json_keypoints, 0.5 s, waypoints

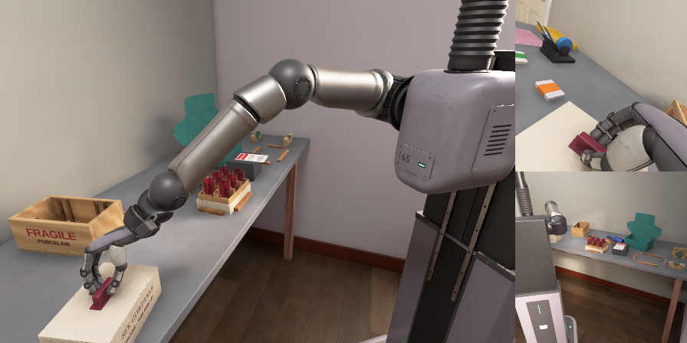R 710 -27 87, 20 36 -91, 94 -34 7, 16, tips 13 24 104, 18 53 106, 3 54 105, -10 54 102. Base. Camera 560 419 468, -26 -88 -39, -96 28 0
{"arm": {"points": [685.9, -70.6, 196.6, 692.7, -20.9, 86.1, 726.7, -33.1, 88.7], "thumb": [12.8, 24.4, 104.4], "index": [17.7, 52.7, 105.6], "middle": [3.5, 53.7, 105.2], "ring": [-10.1, 54.4, 102.1]}, "base": [0.0, 0.0, 0.000]}

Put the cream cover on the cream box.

{"arm": {"points": [687.3, -70.7, 194.9, 696.6, -22.4, 84.6, 722.8, -31.5, 86.3], "thumb": [12.7, 26.4, 104.4], "index": [17.7, 49.8, 105.5], "middle": [3.5, 44.1, 105.3], "ring": [-10.1, 44.6, 102.2]}, "base": [0.1, 0.4, 0.000]}
